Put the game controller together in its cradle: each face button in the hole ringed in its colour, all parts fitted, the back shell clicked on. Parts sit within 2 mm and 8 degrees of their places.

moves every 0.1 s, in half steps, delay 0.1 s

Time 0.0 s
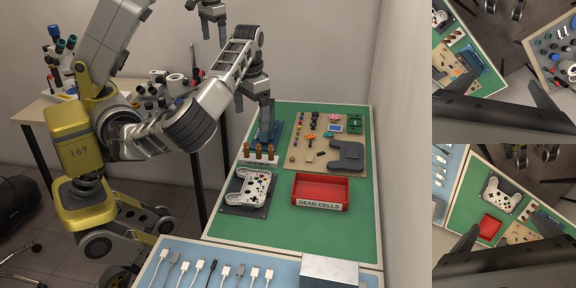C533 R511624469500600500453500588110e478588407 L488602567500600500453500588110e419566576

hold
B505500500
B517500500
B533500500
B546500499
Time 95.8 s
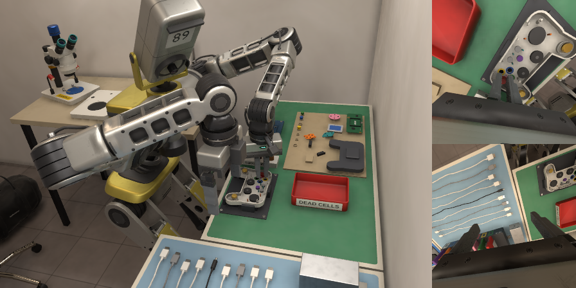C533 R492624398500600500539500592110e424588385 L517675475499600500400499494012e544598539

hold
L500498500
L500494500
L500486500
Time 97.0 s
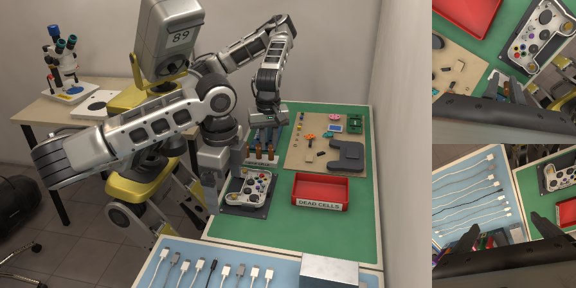C533 R493624398500600500539500592110e424588385 L525658491500600500400500494023e542593560

L555492611e470530620
L557498610e464538614
L557504610e457544605
L557508610e452548596
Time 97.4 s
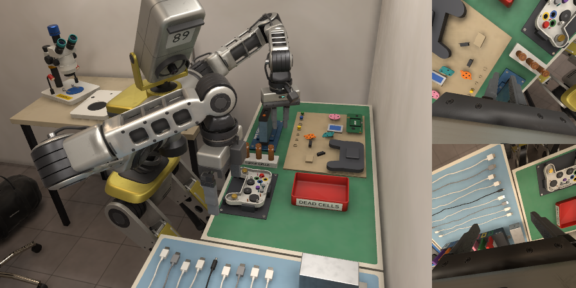C533 R493624398500600500539500592110e424588385 L537656514499600499400499494023e536599586

L557514610e449552585
L557516610e447550573
L556520608
L556524608
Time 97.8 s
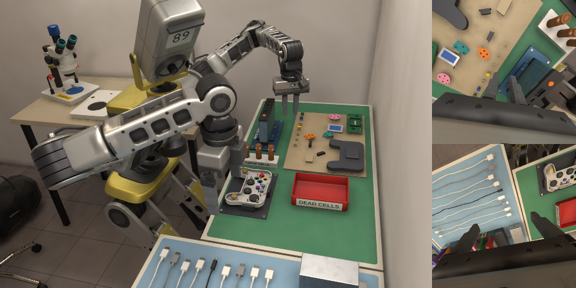C533 R493624398500600500539500592110e424588385 L549658537499600499400499494023e525610605

L556534608
L555538603
L545540586
L535540567
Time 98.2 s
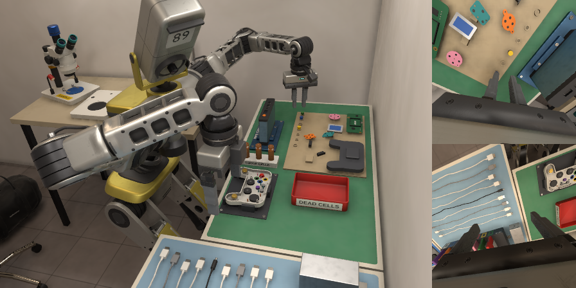C533 R493624398500600500539500592110e424588385 L560664559499600499400499494023e515619614

L524538543
L513534523
L505524509
L502514501
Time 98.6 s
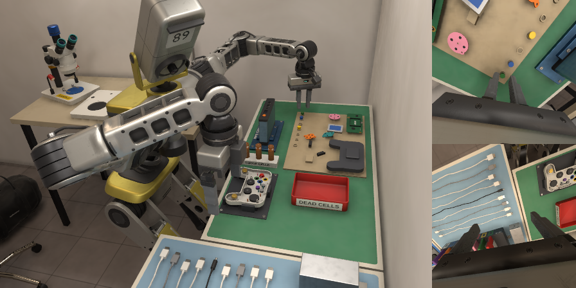C533 R493624398500600500539500592110e424588385 L566672569499600500400499494023e512623617

hold
L500502500
hold
hold
hold
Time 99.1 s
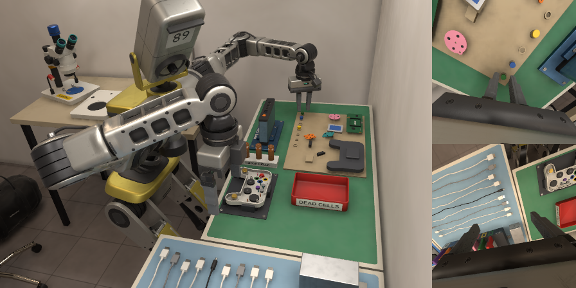C533 R493624398500600500539500592110e424588385 L566674570500600500400500494023e512623617

L499506498
L499510498
L500514500
L500514500
L500512500
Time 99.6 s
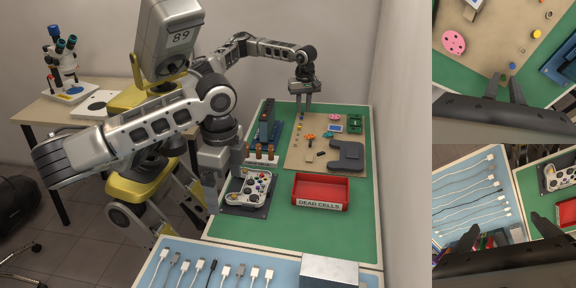C533 R493624398500600500539500592110e424588385 L566676569499600500400500494023e512623617

L500510500
L500508500
hold
hold
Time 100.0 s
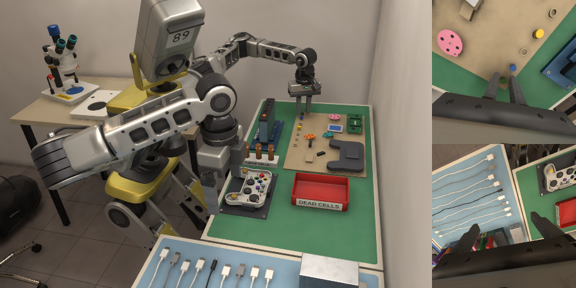C533 R493624398500600500539500592110e424588385 L566678569500600500400500494023e512623617

L500500500500500500490
hold
hold
hold
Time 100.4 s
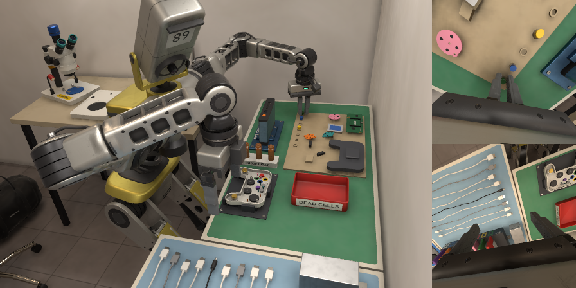C533 R493624398500600500539500592110e424588385 L566678569500600500400500494013e512623617

L500500500500500500495
hold
hold
hold
L500486500
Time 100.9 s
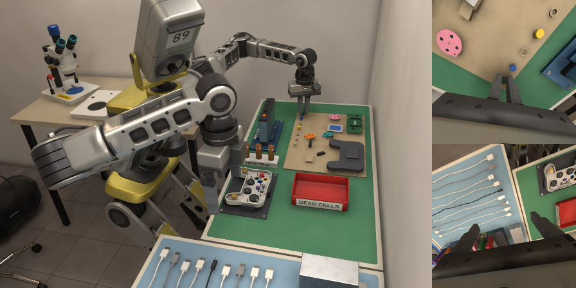C533 R493624398500600500539500592110e424588385 L566678569500600500400500494012e512623617

L499472498500502500500
L493456485499506498500
L482448470500512500500
L468444443500522500500
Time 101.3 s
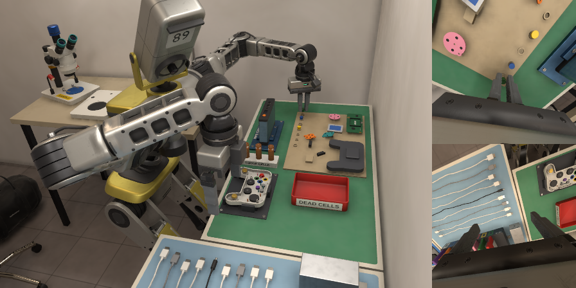C533 R493624398500600500539500592110e424588385 L565673568500600500400500496012e512623617

L454448418500532500500e529470479
L446454406500538500500e535458472
L443462402501540502500e543456464
L442470399499542502500
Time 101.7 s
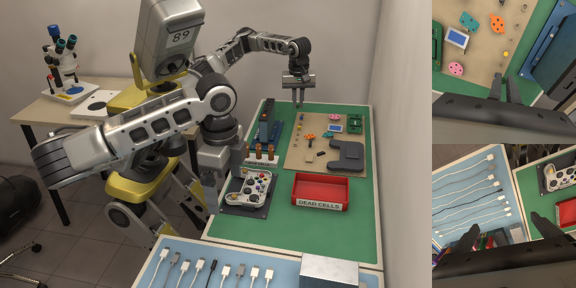C533 R493624398500600500539500592110e424588385 L556662553501600500402501517012e517617613

L443476396498542501500
L443480396498540501500
L440482395499542502500e552446423
L440486395499542502500
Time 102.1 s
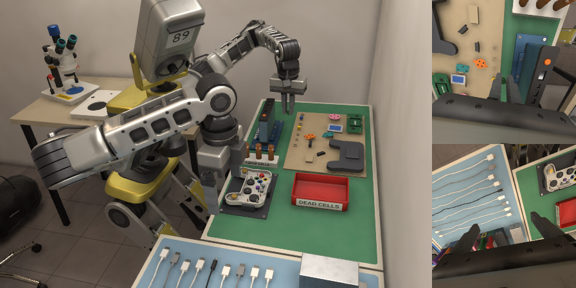C533 R493624398500600500539500592110e424588385 L543656529500600500413500549012e531604597

L440488395498542501500
L440494393498542501500
L442498392498542501500e536464384
L442504392498542501500e526470381
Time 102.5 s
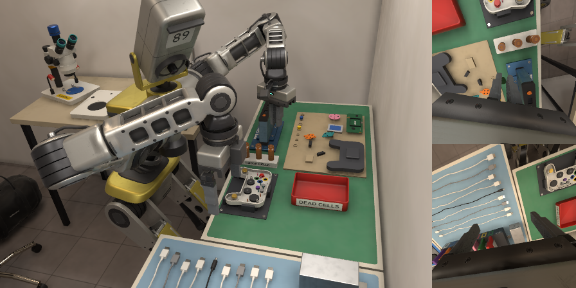C533 R493624398500600500539500592110e424588385 L530654507500600501432500574012e540595575

L442512392498542501500e519480377
L440524395498542501500e514494374
L445536402498538501500e507506381
L458546423498530501500e504518405
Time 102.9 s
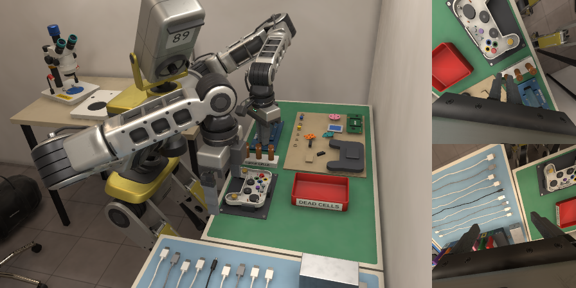C533 R493624398500600500539500592110e424588385 L519656487500600501455499589012e542592554

L471552446498520501500e504524432
L486546469498512501500e504522459
L495538485e504518480
L498526494498502501500e505514494
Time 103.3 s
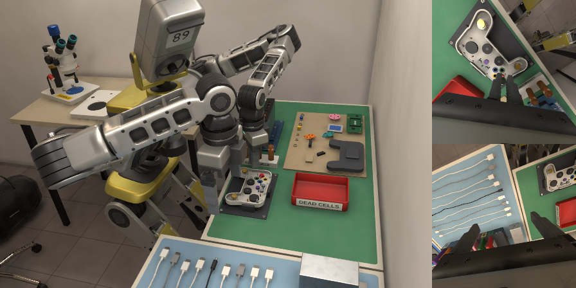C533 R493624398500600500539500592110e424588385 L512667475500600500470500596012e543597538

L499516498e501506496
Le500500500
hold
hold
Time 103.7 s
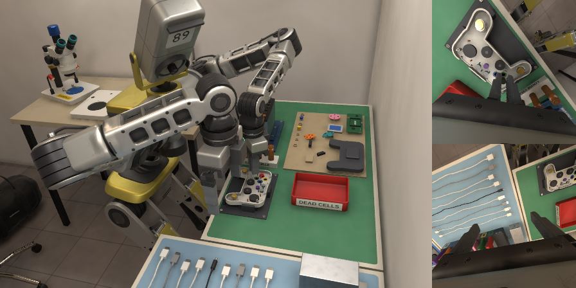C533 R493624398500600500539500592110e424588385 L512670475500600500471500596012e543598537

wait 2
L500506500
L501514502
L499518502
L498518501
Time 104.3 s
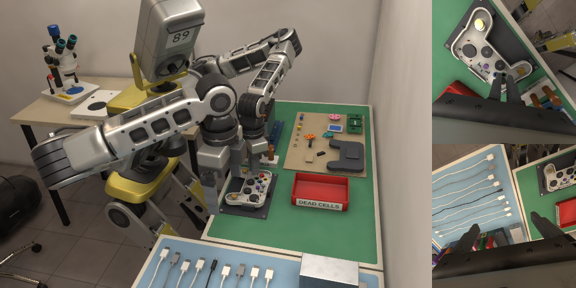C533 R493624398500600500539500592110e424588385 L512671475500600500471500596012e543599537

L500516500
L500514500
L500508500
L500504500
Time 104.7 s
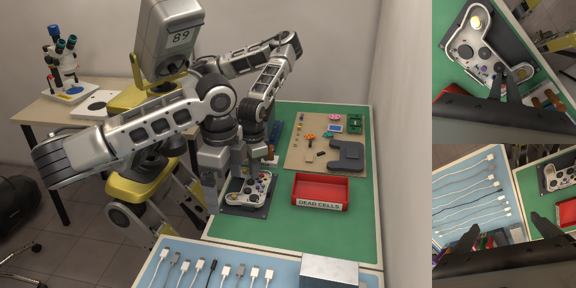C533 R493624398500600500539500592110e424588385 L511675475500600500471500596012e544600536

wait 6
L501502502
hold
L502502499
hold
hold
L499502498500500500510
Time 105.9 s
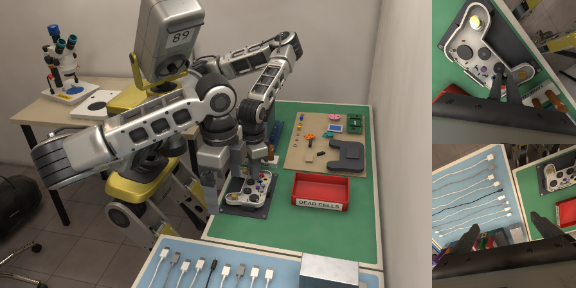C533 R492624398500600500539500592110e424588385 L512675475500600500471500596012e544601536

L500502500
hold
hold
hold
